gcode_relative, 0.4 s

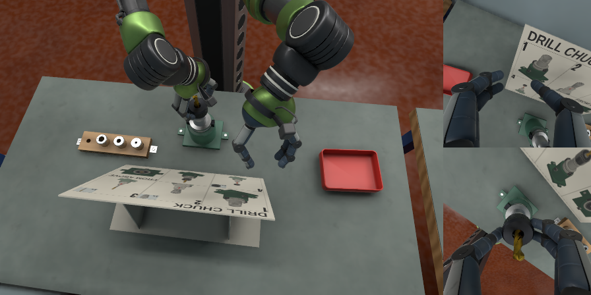R 416 287 173, 0 0 -100, 96 -30 0, 40, tips 0 -29 144, 12 29 146, -12 28 146. L 495 514 273, 41 29 -86, 65 -76 6, 44, tips 0 32 145, 12 -30 147, -12 -30 147. Base. Camera 681 542 762, -31 -22 -93, -52 85 -3

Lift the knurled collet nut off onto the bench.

T1 G91 G1 X0.0 Y0.1 Z20.6 A0.0 B0.0 C-6.8 S25.4
T2 G91 G1 X0.0 Y0.0 Z0.0 A0.0 B0.0 C0.0 S44.9
